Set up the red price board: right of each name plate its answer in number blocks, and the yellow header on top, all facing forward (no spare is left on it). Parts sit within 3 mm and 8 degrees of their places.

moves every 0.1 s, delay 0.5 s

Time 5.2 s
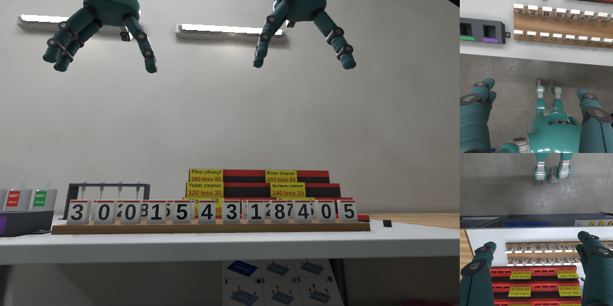C486 R530443320500600501400500490126t500425646i512574647m488574647e587421289 L448444324500600500600500509126t500575645i512426647m488426647e405421274 E494487

hold
R500498500 L500498500
R500493499e500493498 L500493499e501493498
R500487499e500486496 L500486499e501486497
R500481499501500500500e500480496 L500481499501500500500e501481497
R500477499e498478496 L500477499e503478497
R500472499e496476496 L500472499e506476497
R500473499e496477496 L500473499e506477498
R500477500e498478496 L500477500e504478497
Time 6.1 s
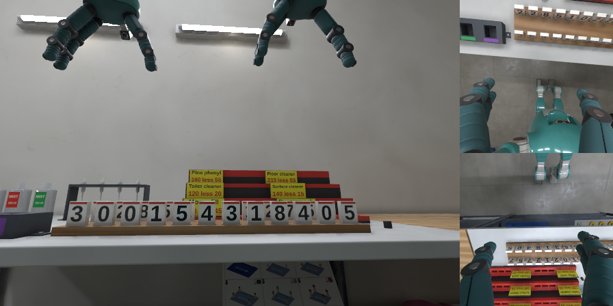C486 R530442320500600501400500490126t500425646i512574647m488574647e587420288 L448443324500600500600500509126t500575645i512426647m488426647e405420273 E494487

R500479500e499479497 L500479500501500500500e502479497
R500478499501500500500e499479497 L500478499e502479497
R500478499e499479496 L500477499e503477496
R500479499e500479496 L501479499e503479497
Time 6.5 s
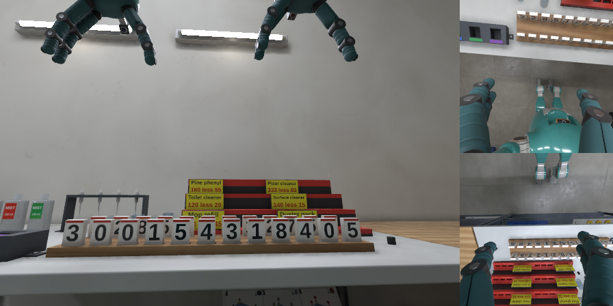C486 R530440318500600501400500490126t500425646i512574647m488574647e585419285 L448440322500600500600500509126t500575645i512426647m488426647e408419271 E494487

R500479499e499479496 L501479499e502479497
R500478499e499478496 L500478499e504478496
R500478499e499477495 L500478499e504478496
R501478499501500500500e499477494 L500477499501500500500e504477495
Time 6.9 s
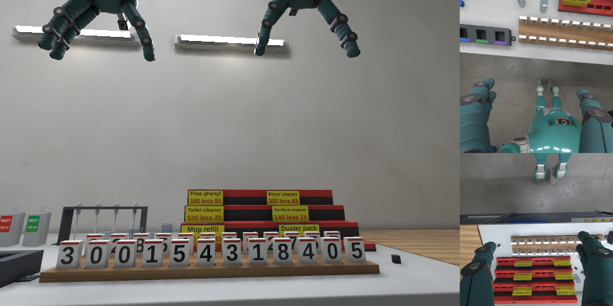C486 R531440317500600502400500490126t500425646i512574647m488574647e585420282 L448440321500600501600500509126t500575645i512426647m488426647e409419269 E494487

R501480500e498478493 L500479500e505479495
R500482501e497480494 L500482501e506481496
R499484502499500500500e496481494 L500485502e508482496
R499487503e496482493 L499488503499500500500e509482494
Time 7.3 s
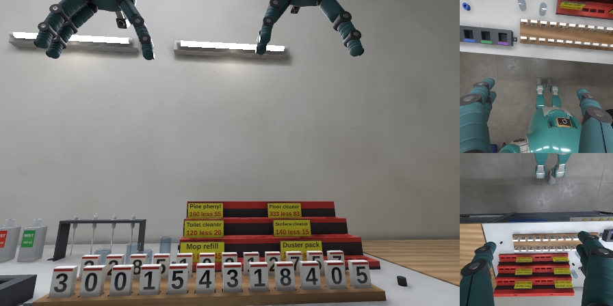C486 R531441315500600502400500490126t500425646i512574647m488574647e584421279 L449442319500600501600500509126t500575645i512426647m488426647e411421265 E494487

R500496504499500500500e496488495 L499496504e508487497
R500502505499500500500e498497500 L499502504499500500500e505496500
R500506504 L499506504e502502504
hold
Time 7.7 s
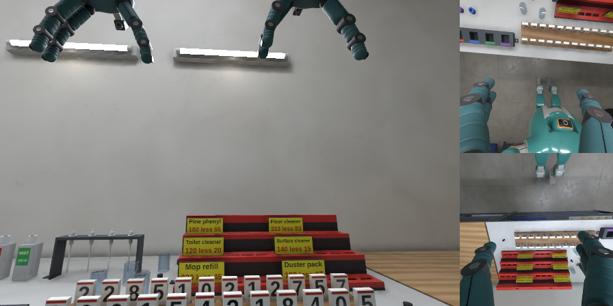C486 R531444313500600503400500490126t500425646i512574647m488574647e583424275 L449445318500600502600500508126t500575645i512426647m488426647e413424262 E494487

R500496498500500500500
L501496497500500500500
E500565
hold
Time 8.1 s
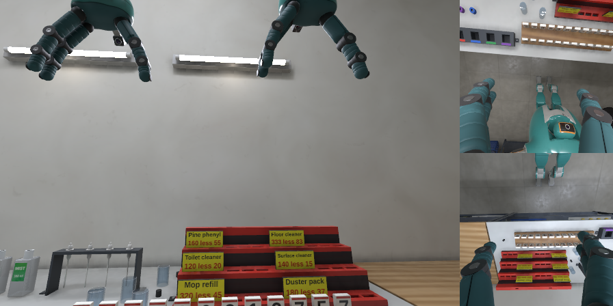C486 R531451315500600500400500490126t500425646i512574647m488574647e582428274 L448452319500600499600500509126t500575645i512426647m488426647e416428262 E494487

hold
hold
L500498498
hold
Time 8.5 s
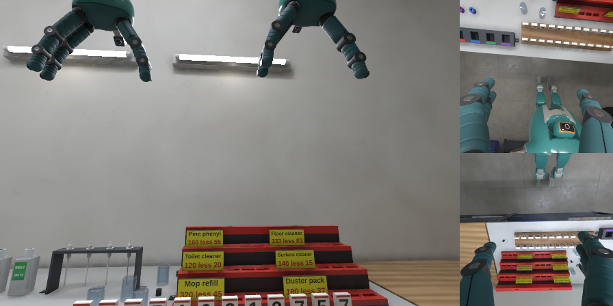C489 R531449314500600500400500490126t500425646i512574647m488574647e581427274 L449450318500600499600500509126t500575645i512426647m488426647e416426261 E494490

R500500500t500503500i500497500m500497500 L499500499
R493506500500498500500t500512500i500489500m500489500e498498498 L495505495e489498493
R484514499500495500500i500489500m500489500e496496498 L489512489e478497485
R472524497501486501500t500510499i500490499m500490499e496497499 L483519482501500500500e470496477
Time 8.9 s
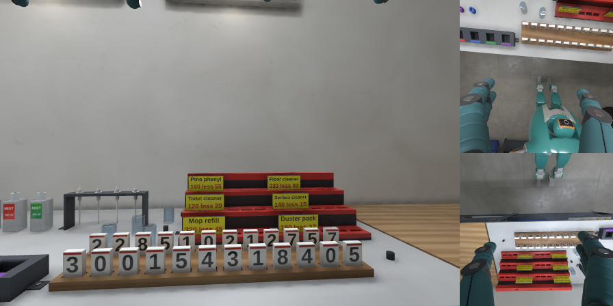C499 R531445313500600500400500490126t500425646i512574647m488574647e581423272 L449446317500600499600500509126t500575645i512426647m488426647e416422260 E494500

R463534497500476501500t500507499i500490499m500490499e487502506 L478525478e464500473
R458540497500469500500t500506500i500489500m500489500 L477528477e464506476
R455540497500465501500t500506500i500488500m500488500 L477525478
R455541497500464502500t500506500i500487500m500487500 L478525477
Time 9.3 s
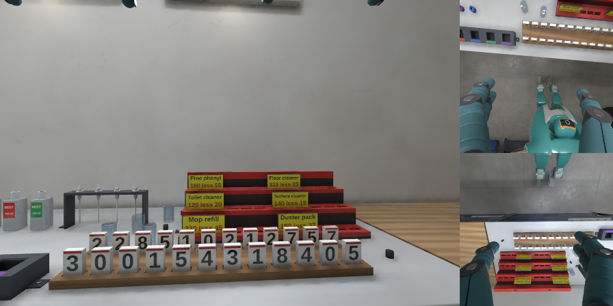C499 R528449313500600500401500487112t500435646i512564647m488564647e580422271 L446449314500600499600500508126t500575645i512426647m488426647e411422256 E494500

R456542497499464501500t500507500i500488500m500488500 L478526477
R456541497499464501500t500508500i500488500m500488500 L478526477
R456540497499465501500t500509500i500488500m500488500 L477526477
R460537497500470501500t500509500i500488500m500488500 L477527477
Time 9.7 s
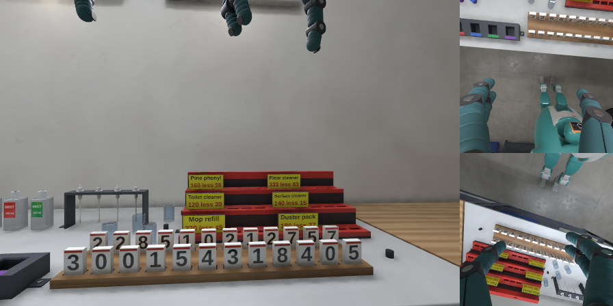C499 R510464312499600500416499446091t500443646i512551647m488551647e573425277 L437460305500600500600500509126t500575645i512426647m488426647e396423246 E494500

R467531498500477501500t500509500i500488500m500488500 L478526477
R475523498500486501500t500510500i500488500m500488500 L478525477
R483516499500494500500t500512500i500495500m500495500 L479524479
R491508500500498500500t500512500i500495500m500495500 L483520483
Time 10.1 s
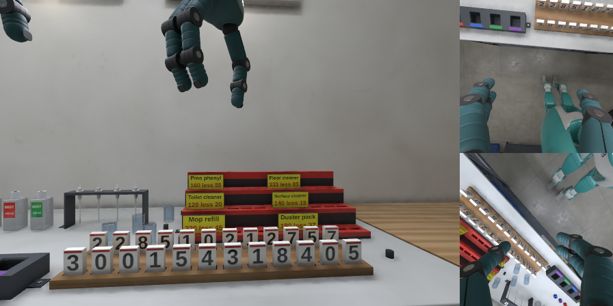C499 R491483311499600497455497410067t500452646i512536647m488536647e560435285 L427472295500600500600500509126t500575645i512426647m488426647e383430236 E494500

R497503500t500512500 L488515487
Rt500502500 L494508493
Rt500508498i500492498m500492498
Rt500503500i500499500m500499500
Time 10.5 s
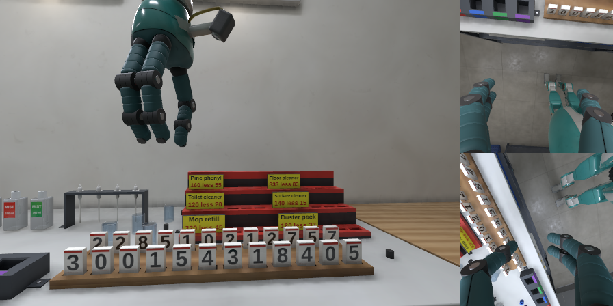C499 R479493310500600497478497403041t500465646i512523647m488523647e549441288 L417483285500600501600500509126t500575645i512426647m488426647e374438226 E494500

Rt500509498i500495499m500495499
Rt500501501i500503501m500503501
B506498504
B517496511
